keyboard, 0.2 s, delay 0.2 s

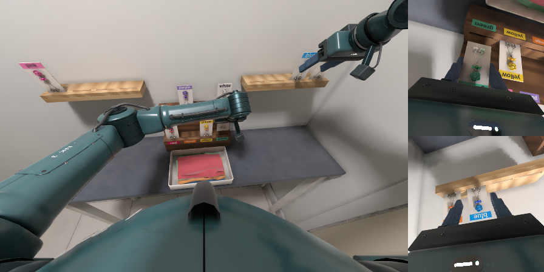R 349 174 449, -7 76 65, -100 -1 -10, 63. L 83 387 438, -5 79 61, -99 1 -10, 55. Base. Head 0 48. Camera 541, 0 74 67, 100 0 0

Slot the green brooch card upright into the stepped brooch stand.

R> a2 f5 w11 L> f5 x3
